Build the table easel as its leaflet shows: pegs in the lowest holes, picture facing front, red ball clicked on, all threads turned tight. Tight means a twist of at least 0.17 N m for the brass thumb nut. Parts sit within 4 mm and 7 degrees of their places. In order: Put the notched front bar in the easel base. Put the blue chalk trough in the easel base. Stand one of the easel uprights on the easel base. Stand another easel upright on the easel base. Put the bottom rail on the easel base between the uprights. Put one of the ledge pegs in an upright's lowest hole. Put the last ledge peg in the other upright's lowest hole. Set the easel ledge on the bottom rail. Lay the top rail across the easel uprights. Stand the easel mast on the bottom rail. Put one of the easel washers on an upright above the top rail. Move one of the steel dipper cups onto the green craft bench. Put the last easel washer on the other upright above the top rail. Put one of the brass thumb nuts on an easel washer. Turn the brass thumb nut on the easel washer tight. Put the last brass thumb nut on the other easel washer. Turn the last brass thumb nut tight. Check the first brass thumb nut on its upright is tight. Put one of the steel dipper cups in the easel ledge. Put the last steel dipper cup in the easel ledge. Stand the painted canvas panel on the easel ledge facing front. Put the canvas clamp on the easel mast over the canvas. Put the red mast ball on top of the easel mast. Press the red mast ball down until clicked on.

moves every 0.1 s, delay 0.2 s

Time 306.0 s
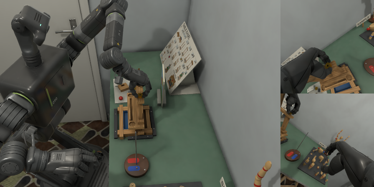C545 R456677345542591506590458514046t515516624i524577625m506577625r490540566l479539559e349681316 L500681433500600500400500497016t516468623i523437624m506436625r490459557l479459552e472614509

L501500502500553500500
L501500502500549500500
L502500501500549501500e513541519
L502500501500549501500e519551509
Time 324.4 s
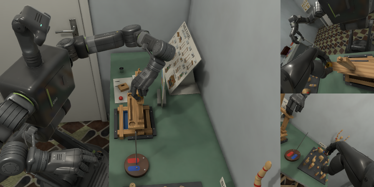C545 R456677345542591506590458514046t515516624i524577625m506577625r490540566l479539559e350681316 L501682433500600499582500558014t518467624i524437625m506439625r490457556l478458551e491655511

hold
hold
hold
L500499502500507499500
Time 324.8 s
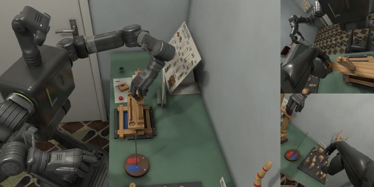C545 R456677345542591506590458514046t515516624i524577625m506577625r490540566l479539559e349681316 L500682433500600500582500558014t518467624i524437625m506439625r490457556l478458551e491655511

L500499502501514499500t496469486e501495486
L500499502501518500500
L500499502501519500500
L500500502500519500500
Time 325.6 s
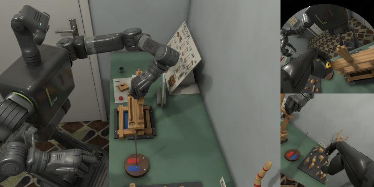C545 R456678345542591506590458514046t515516624i524577625m506577625r490540566l479539559e349680316 L501682433500600500596500527014t518467624i524437625m506439625r490457556l478458551e492654502

Lt494469486i498516494
L499500502
hold
Lt493470486i497514495m499516492
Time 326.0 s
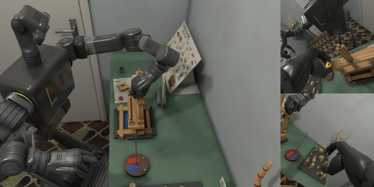C545 R456677345542591506590458514046t515516624i524577625m506577625r490540566l479539559e349680316 L501682433501600500597500525014t517467624i525438625m506439625r490457556l478458551e492654501

hold
hold
hold
Li497514495m501517491
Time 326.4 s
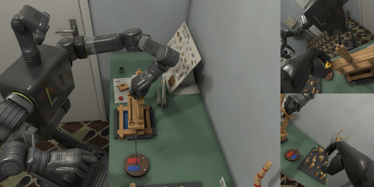C545 R456677345542591506590458514046t515516624i524577625m506577625r490540566l479539559e349680316 L501682433501600500597500525013t516467624i525438625m504439625r490457556l478458551e492655501

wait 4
L500499501500507500500
L500499501500514500500
L499499501500518500500e499493485
L499499501500517500500e498488487
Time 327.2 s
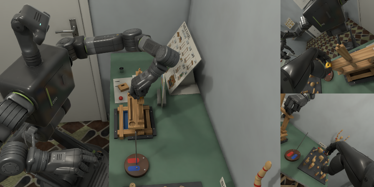C545 R456677345542591506590458514046t515516624i524577625m506577625r490540566l479539559e349680316 L501682433500600500598500520013t516467624i524438625m504439625r490457556l478458551e492654500

L500499501500511499500
Lt494469486i497515494
L499499502500502500500
hold
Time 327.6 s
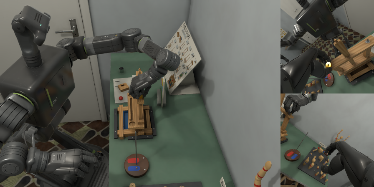C545 R456677345542591506590458514046t515516624i524577625m506577625r490540566l479539559e349681316 L501682433501600500600499502013t516467624i524438625m504440625r490457556l478458551e492652495

hold
hold
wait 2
Lt493469486m502517491
hold
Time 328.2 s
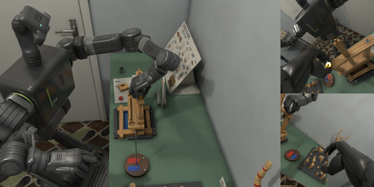C545 R456677345542591506590458514046t515516624i524577625m506577625r490540566l479539559e349681316 L501682433500600500600500502013t516467624i524438625m504440625r490457556l478458551e492652495

hold
L500499502i497514495m498515492
hold
Lt495470486i497513495m499515493
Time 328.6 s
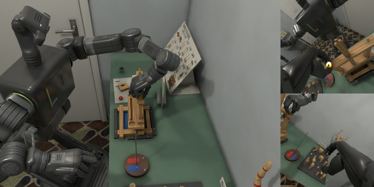C545 R456677345542591506590458514046t515516624i524577625m506577625r490540566l479539559e349681316 L501682433500600500600500502015t514468624i525439624m508439625r490457556l478458551e492652495

Lt497470487m500517492
hold
hold
L499499501500507500500t498470486i497514495m501518491e498487495
L499499501500513499500e495477490
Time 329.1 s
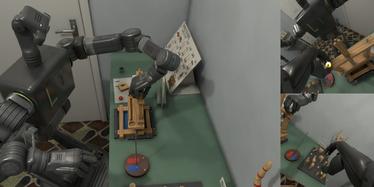C545 R456677345542591506590458514046t515516624i524577625m506577625r490540566l479539559e349681316 L501682433500600500600500502014t512467624i525439625m504439625r490457556l478458551e492652495

L499499501500512499500
Lt498469486m498515493
hold
hold
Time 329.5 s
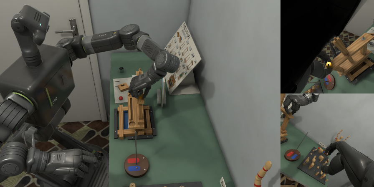C545 R456677345542591506590458514046t515516624i524577625m506577625r490540566l479539559e349680316 L500682433501600500600499490015t514468624i525438625m508439625r490457556l478458551e490646493

Lm500517491
hold
Lt499469486i496515494
hold
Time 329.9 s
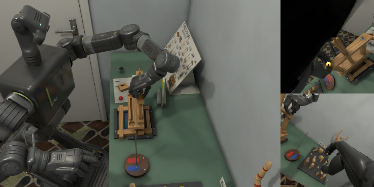C545 R456677345542591506590458514046t515516624i524577625m506577625r490540566l479539559e349680316 L501682433501600500599499490014t513468624i525438625m506439625r490457556l478458551e490646493

hold
Lt499467485i497516494m499517492
Lt499481493i498509497m500509496
Lt500498500i500501500m500501500
Lt500501500i500499500m500499500
Lt499501500i500498500m500499500
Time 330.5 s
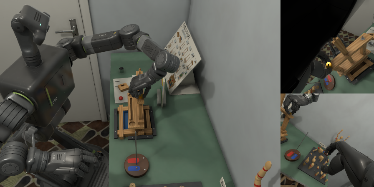C545 R456677345542591506590458514046t515516624i524577625m506577625r490540566l479539559e349680316 L501682433501600500599499490015t514469624i524438625m506438625r490457556l478458551e490646493

Lt499501500i500498500m500498500
Lt499501500i500497500m500498500
Lt500508499i500492500m500492499r500502502l500501501
Lt500509499m500490499r500502506l501502505
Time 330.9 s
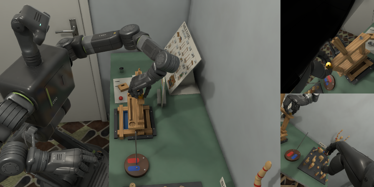C545 R456677345542591506590458514046t515516624i524577625m506577625r490540566l479539559e349680316 L501682433501600500599499489021t514471625i524435625m506436625r490457556l478458551e490646493

Lt501506500m500494500r500500505l500501503
Lr500500503l501501505
Lm500501501r500500502l501501504
Lt500499500r500500502
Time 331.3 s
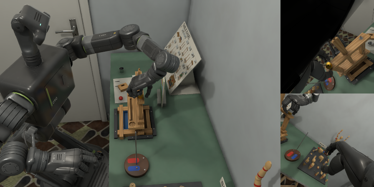C545 R456677345542591506590458514046t515516624i524577625m506577625r490540566l479539559e349681316 L501682433501600500599499489037t515479624i524428625m506427625r490459561l478460555e490646493

L500493502r500500502l500500502e498490497
L500480502r500500502l500500501e492475497
L496469505501497500500r500500502e489467500
L488465511501492501500e490470512
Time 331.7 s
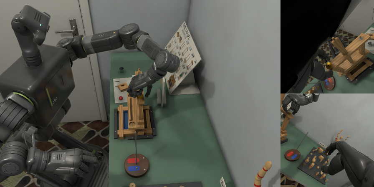C545 R456678345542591506590458514046t515516624i524577625m506577625r490540566l479539559e349681316 L501681433501600500599499489036t515479624i524428625m506428625r490459564l479461559e490645493

L482468518502486501500t500501500i500499500m500499500r500501501e492478526
L478472523502482501500r500501501e492483537
L476476525502480501500t500502500i500498500m500498500e491486541
L476479524502480502500e489488541
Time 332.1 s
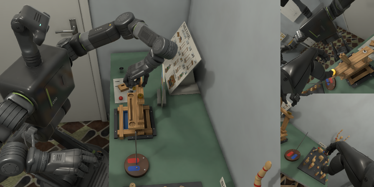C545 R456677345542591506590458514046t515516624i524577625m506577625r490540566l479539559e349681316 L496668438500600502600500502037t515479624i524427625m506427626r490459565l479461559e486634497

L477479524502479502500e487488540
L478481525502479501500
L481484527502480501500
L484488528502480501500
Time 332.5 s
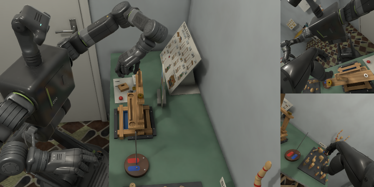C545 R456677345542591506590458514046t515516624i524577625m506577625r490540566l479539559e349681316 L487660447498600505596501529040t515481624i524426625m506426626r490460566l479461559e482629513

L488492530502480501500
L492496532501480500500e480502542
L496501534501480500500e479506542
L500506536501480500500e478510542
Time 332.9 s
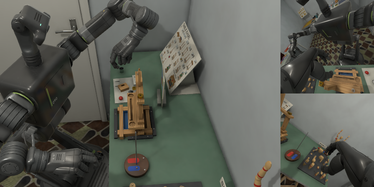C545 R456677345542591506590458514046t515516624i524577625m506577625r490540566l479539559e349681316 L481656458496600507584500554040t515481624i524426625m506426626r490460566l479461559e476627529

L503510538502480500500e478515541
L506513539501480499500e478518538
L508516539501480499500e477523538
L508519537501480499500e477525535
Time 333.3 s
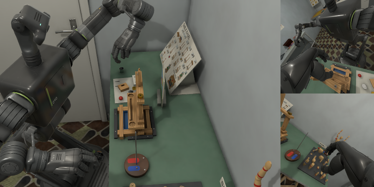C545 R456677345542591506590458514046t515516624i524577625m506577625r490540566l479539559e349681316 L480658472494600507566499575040t515481624i524426625m506426626r490460566l479461559e467631546

L508521536501480499500e475526533
L508525534501480498500
L507529531501480498500
L507534528501479498500
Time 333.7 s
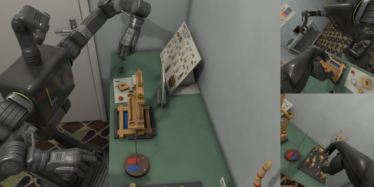C545 R456677345542591506590458514046t515516624i524577625m506577625r490540566l479539559e349681316 L483666486494600506543497590040t515481624i524426625m506426626r490460566l479461559e458640560

L506539524500480499500
L506544521500480499500
L506548519500480498500
L505550517500480498500
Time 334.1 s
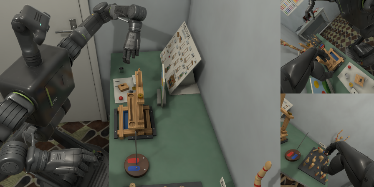C545 R456677345542591506590458514046t515516624i524577625m506577625r490540566l479539559e349681316 L486680497494600505517496599040t515481624i524426625m506426626r490460566l479461559e448654570

L505551517499480498500
L505551517499480498500
L505551517499480497500e466531507
L505551516500480498500e468530505
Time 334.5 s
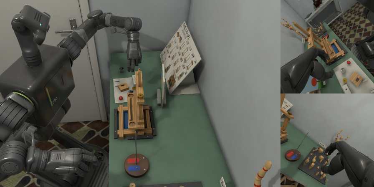C545 R456677345542591506590458514046t515516624i524577625m506577625r490540566l479539559e349681316 L488700504495600503489497599040t515481624i524426625m506426626r490460566l479461559e437668576

L505550516499480498500e469524503
L505551516499480498500e470512503
L505551516500480498500e474502503
L505549515500481498500e482495502
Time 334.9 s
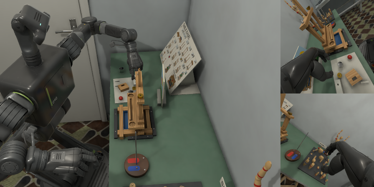C545 R456677345542591506590458514046t515516624i524577625m506577625r490540566l479539559e349681316 L489721510497600501462498593040t515481624i524426625m506426626r490460566l479461559e424678578

L504546513500484498500e489491502
L503540509500490498500e498487502
L502529504500495499500e505488501
Le505494500
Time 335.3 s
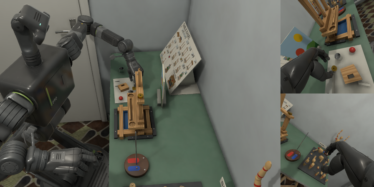C545 R456677345542591506590458514046t515516624i524577625m506577625r490540566l479539559e349681316 L491740516499600500441500581040t515481624i524426625m506426626r490460566l479461559e417678579

L501504500
hold
hold
hold
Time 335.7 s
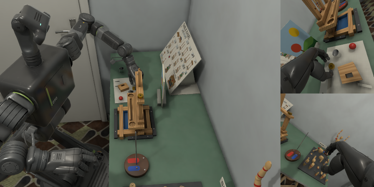C545 R456677345542591506590458514046t515516624i524577625m506577625r490540566l479539559e349681316 L491745517500600500439500580040t515481624i524426625m506426626r490460566l479461559e418675579

hold
L502500498
L503500498
hold
hold
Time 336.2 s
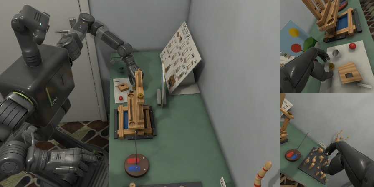C545 R456677345542591506590458514046t515516624i524577625m506577625r490540566l479539559e349681316 L491745516500600500439500580040t515481624i524426625m506426626r490460566l479461559e418675579

hold
L499505499
L499511499
L499513499e506495500
L500510500e506494500
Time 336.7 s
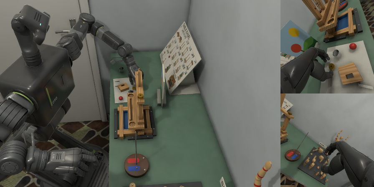C545 R456677345542591506590458514046t515516624i524577625m506577625r490540566l479539559e349681316 L491746516500600500439500580040t515481624i524426625m506426626r490460566l479461559e419674579

hold
hold
hold
L501500499t500497500i500502500m500503500
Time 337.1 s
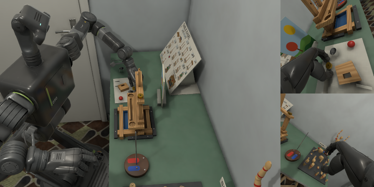C545 R456677345542591506590458514046t515516624i524577625m506577625r490540566l479539559e349681316 L491750516500600500439500580040t515481624i524426625m506426625r490460566l479461559e421673579

Lt500495500i500504500m500505500
Lt500495500i500504500m500505500
Lt500496500i500504500m500505500
Lt500496500i500504500m500505500
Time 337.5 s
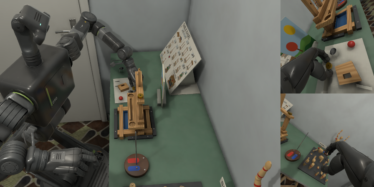C545 R456677345542591506590458514046t515516624i524577625m506577625r490540566l479539559e349681316 L491750516500600500439500580033t515477624i524428625m506429625r490460566l479461559e421673579

Lt500496500i500504500m500505500
Lt500496500i500504500m500505500
Lt500496500i500504500m500505500
Lt500496500i500504500m500506500
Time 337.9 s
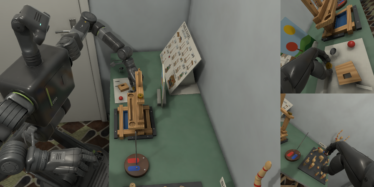C545 R456677345542591506590458514046t515516624i524577625m506577625r490540566l479539559e349681316 L491750516500600500439500580023t515473624i524433625m506436626r490460566l479461559e421673579

Lt500501500i500504501m500500499
Li500504500
Li500506500
Lt500495499i499502499m500502499
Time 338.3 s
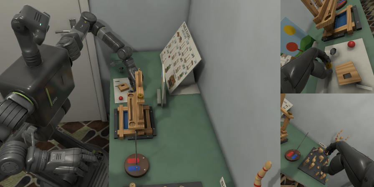C545 R456677345542591506590458514046t515516624i524577625m506577625r490540566l479539559e349681316 L491750516500600500439500580020t515473625i524438626m506438626r490460566l479461559e421673579

Lt501489498i499503499m500504499r500500499l500500499
Lt502485496i499504498m500506498r500500497l500500497
Lt502486496i499506498m500506498l501500497
L501499500t501489497i499505498m500505498r500500497
